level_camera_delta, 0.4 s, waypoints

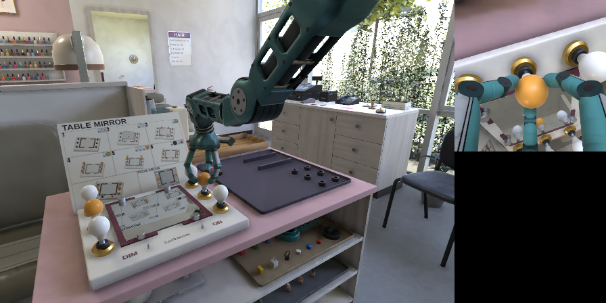R -81 333 764, -5 97 -25, -18 -26 -95, 38, tips 0 -25 152, 25 15 152, -24 14 152. Base. Camera 427, -1 30 95, 100 2 0

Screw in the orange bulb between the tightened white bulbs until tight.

R502499499500608499485t500511496i485492494m516491493 B500500500
